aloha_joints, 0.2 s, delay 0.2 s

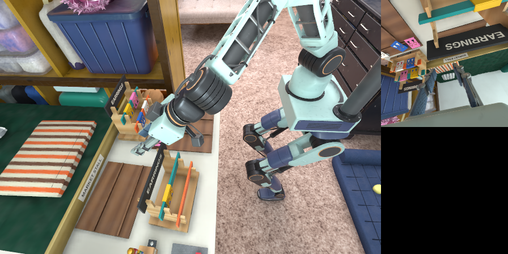R joints -26 35 29 83 -66 56 86, 608 374 211, 68 -7 -73, 8 100 -3, 52. Torso joints 272. Base. Camera 406 665 642, 12 -63 -77, -99 -10 -7
[-0.457, 0.614, 0.507, 1.446, -1.154, 0.970, 1.508, 0.38, 0.272, 0.000, 0.000, 0.000]

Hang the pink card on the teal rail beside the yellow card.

[-0.220, 0.744, 0.617, 1.282, -0.843, 1.017, 1.077, 0.38, 0.272, 0.000, 0.000, 0.000]
